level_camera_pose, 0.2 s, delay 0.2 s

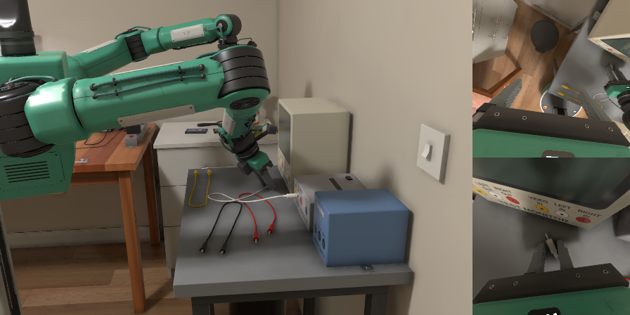R 81 455 1168, 44 86 26, 51 0 -86, 23. L -28 218 1420, 0 100 0, 33 0 -94, 110. Base. Camera 470, -1 30 95, 100 2 0
R520614542544586526551500414023 L493554605500600500533500406110 B500500500

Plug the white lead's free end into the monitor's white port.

R521614542543586526551500414000
